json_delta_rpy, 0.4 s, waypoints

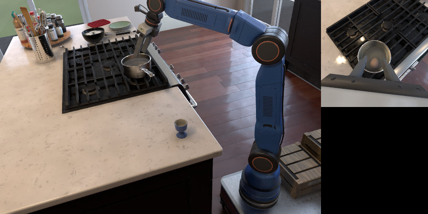R 744 -513 1081, 37 -31 -88, -74 -67 -8, 56. Camera 954 718 1603, -18 -80 -57, -95 29 -10

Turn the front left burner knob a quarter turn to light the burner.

{"arm": {"position": {"x": -61.1, "y": 28.8, "z": -5.5}, "rotation": {"roll": 21.7, "pitch": -2.3, "yaw": -21.2}, "grip": 0.38}}
